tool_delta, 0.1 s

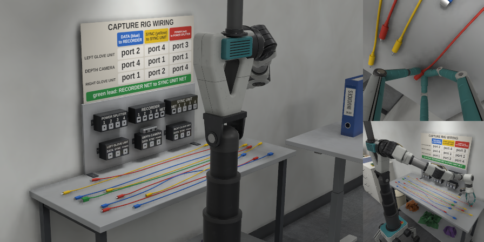R 274 830 2725, 21 97 13, -77 8 64, 4, tips 0 -12 196, 4 5 194, -5 5 196. Base. Camera 843, 0 26 97, 100 -1 0

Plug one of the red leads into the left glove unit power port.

R497498481500500500508t500517495i485488493m517487492 B500500500
